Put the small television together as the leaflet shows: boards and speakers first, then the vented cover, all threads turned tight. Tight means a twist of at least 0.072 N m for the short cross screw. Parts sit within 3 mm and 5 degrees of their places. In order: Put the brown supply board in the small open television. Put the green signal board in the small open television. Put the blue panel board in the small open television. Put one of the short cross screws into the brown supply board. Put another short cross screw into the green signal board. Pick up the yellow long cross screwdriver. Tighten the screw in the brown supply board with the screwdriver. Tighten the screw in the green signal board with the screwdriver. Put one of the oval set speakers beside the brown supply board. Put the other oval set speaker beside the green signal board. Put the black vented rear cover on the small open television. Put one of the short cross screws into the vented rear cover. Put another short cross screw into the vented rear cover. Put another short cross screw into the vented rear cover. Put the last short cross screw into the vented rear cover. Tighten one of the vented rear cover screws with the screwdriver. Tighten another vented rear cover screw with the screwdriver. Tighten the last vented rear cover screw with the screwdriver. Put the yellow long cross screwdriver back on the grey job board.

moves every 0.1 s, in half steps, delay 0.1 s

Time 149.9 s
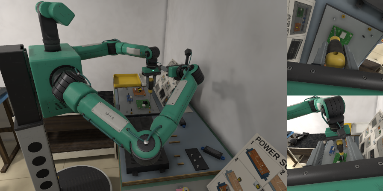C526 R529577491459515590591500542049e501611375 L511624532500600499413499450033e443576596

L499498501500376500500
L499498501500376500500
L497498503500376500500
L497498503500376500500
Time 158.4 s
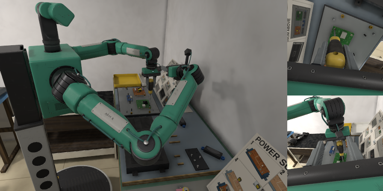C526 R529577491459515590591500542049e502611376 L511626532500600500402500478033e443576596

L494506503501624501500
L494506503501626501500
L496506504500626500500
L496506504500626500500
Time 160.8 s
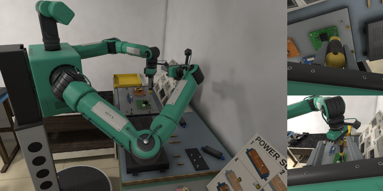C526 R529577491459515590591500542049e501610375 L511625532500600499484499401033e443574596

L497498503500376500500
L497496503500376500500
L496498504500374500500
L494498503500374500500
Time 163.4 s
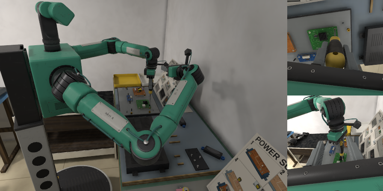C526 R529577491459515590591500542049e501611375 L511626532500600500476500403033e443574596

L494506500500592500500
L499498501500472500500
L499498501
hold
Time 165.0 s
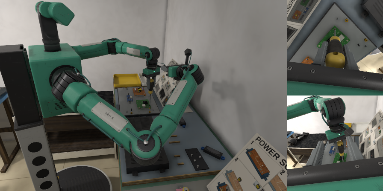C526 R529577491459515590591500542049e501611375 L511626532500600500425500433033e443575596

R505468494490506505500 L496494502500492500500
R522496479472518512500 L496484502
R537542466453530521500 L497470500
R545566455441538525500 L496454499
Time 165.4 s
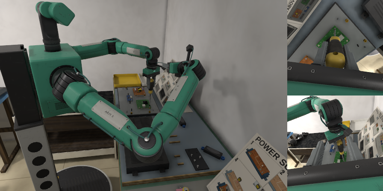C526 R532575489463521590593508536049e502606374 L511625532500600500428500431033e443574596

R549574450440542526500 L493442504499498499500
R552574450441548525500 L480440536495492490500
R554574452443552523500 L461450571494484483500
R551572452447558522500 L445462599491478478500
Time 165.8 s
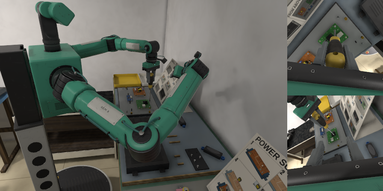C526 R543590479482553583594534499049e499596366 L510615534502600499429501429033e441569599

R549572450450562519500 L439476612489474476500
R552572445454564514500 L437484614488474475500
R555570444457566511500 L439484612488474475500
R555570442461570507500 L437482614488474475500
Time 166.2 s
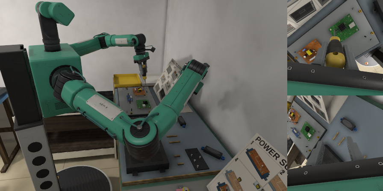C526 R554606468505579561577536447049e498592365 L498609556521598494444506418033e418570620

R553568443463572501500 L437482617489474473500
R552568445467574497500 L437482617489474473500e355518553
R552566445470574491500 L437482617491474475500
R552566442473576485500 L436482618488474475500
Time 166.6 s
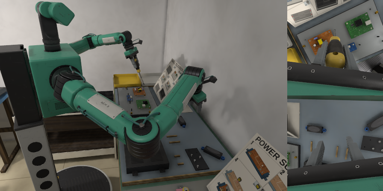C526 R566621456526592530538519409049e499592366 L486606580540591491462508408033e388575635

R552564442475574482497 L436482618489474473500
R550562443478574477500 L436482618489474473500
R550562440481572471500 L439482612491474475500
R549562442483570465500 L444482601491478478500
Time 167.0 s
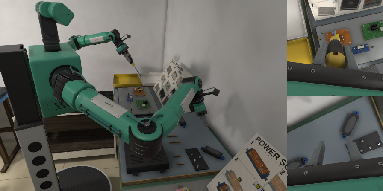C526 R577634443544589494486500401046e501596370 L473602605558581494481506402033e356580639

R546560445485566464500 L453484585492480482500
R535564456488554469500 L467490562494486486500
R525564471491538478500e514532535 L477492539497490489500
R512556484495520487500e509522525 L488494519
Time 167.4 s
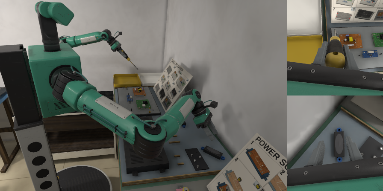C526 R587646432554575462443499418046e505603377 L463599623569572498496502400033e336582636

R503542494
R497524497
hold
hold
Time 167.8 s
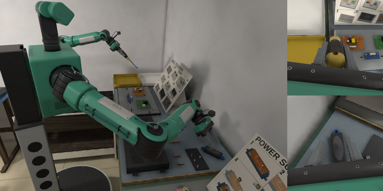C526 R589656430554571455436500423046e505606379 L462599625571571499498501400033e333581635

hold
hold
hold
R500500497 L500498497
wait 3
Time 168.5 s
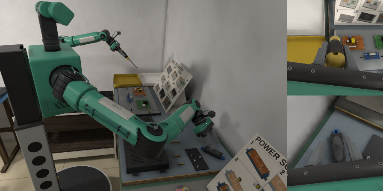C526 R589656430554571455436500423046e505606379 L462599625571571499498501400033e333581635

R497514497
R496530496499500499500
R497538497
R497534497
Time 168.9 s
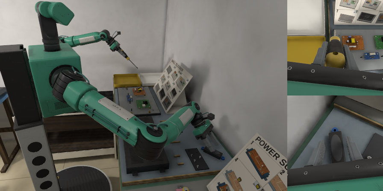C526 R589660429555571455436500423046e505607379 L462599625571571499498501400033e333581635

R499528499
R499524499
R499514499
hold
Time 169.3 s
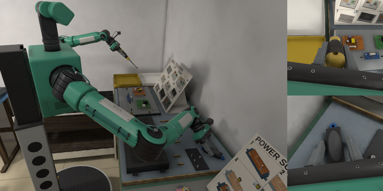C526 R589666429555570455436500423046e505610380 L462599625571571499498501400033e333581635

R497498500
R497498500500500500460
R499498499500502500460
R499498499500500500461
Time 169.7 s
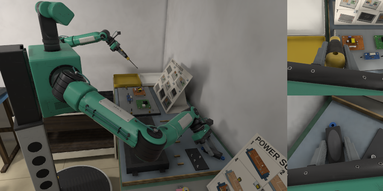C526 R589666429555570455436500423033e505610380 L462599625571571499498501400033e333581635

R499498499500500500500
R499498499
hold
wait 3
R499472499
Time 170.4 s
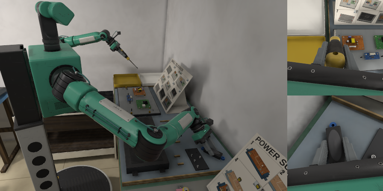C526 R589667429554570454436500423033e505610380 L462599625571571499498501400033e333581635

R496444502
R489412512500494500500
R478402529500488500500
R457424564500474500500
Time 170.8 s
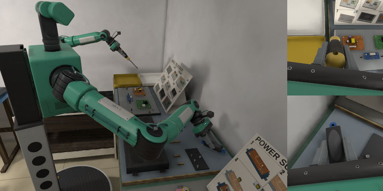C526 R587654431556570456438500421033e505607379 L463599625571571499498501400033e333581635

R437462597500460500500e504490501
R424488613499452499500e507500512 L499498499
R422496616500452500500e508508515
R419500619500452500500e511514524
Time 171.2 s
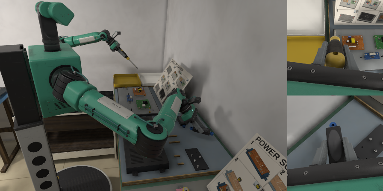C526 R574646451566570473463499407033e505604378 L462599625571571499498501400033e333582635

R419500619500450500500e514514532
R419500619500450500500e515516536
R419500619501450501500e517516540
R416500619501450501500e517520549
